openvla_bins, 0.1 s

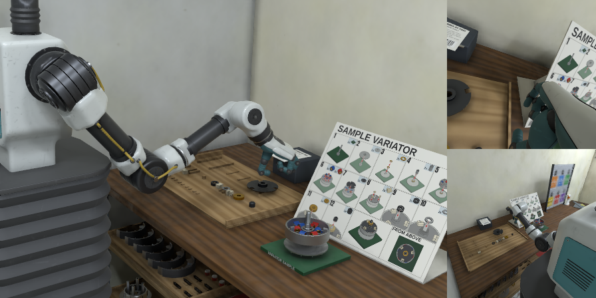R 152 76 1812, -5 90 44, 98 -4 20, 26, tips 16 18 107, 16 75 108, 6 44 74, -10 40 66, -21 39 60. Base. Camera 761, 4 -95 -32

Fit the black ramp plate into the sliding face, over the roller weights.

125 125 148 131 115 124 70 128 128 128 128 128 128 128 128 128 128 128 128 128 128 128 128 128 128
